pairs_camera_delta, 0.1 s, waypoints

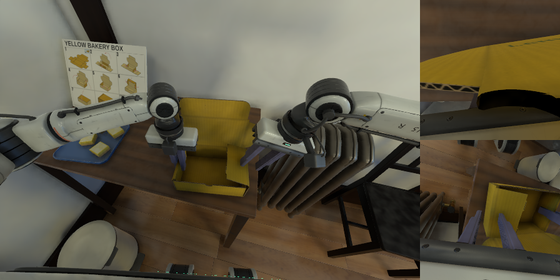R 126 71 473, -30 54 79, -95 -28 -17, 40. L -100 88 526, 0 66 75, 99 8 -7, 9. Base. Head 3 49. Camera 1268, 0 -66 -75

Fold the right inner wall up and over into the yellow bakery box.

R: position x=-18 y=+6 z=+10 rotation rx=-0.5 ry=-0.1 rz=-0.1 grip=-1 | L: position x=+1 y=+1 z=+1 rotation rx=-0.2 ry=+0.1 rz=-0.2 grip=-5 | base forward=+0 left=+0 turn_left=+0.0 | head pan=+0.1 tilt=-0.1
